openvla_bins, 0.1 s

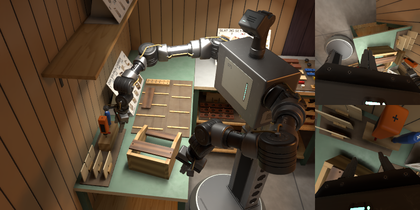R -216 116 1526, -23 73 64, -40 -67 62, 62. L 108 273 1150, -25 63 73, -85 -51 15, 0. Base. Camera 1264, -3 -76 -65

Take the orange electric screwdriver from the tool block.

121 126 132 123 142 143 144 128 128 128 128 128 128 12 128 128 128
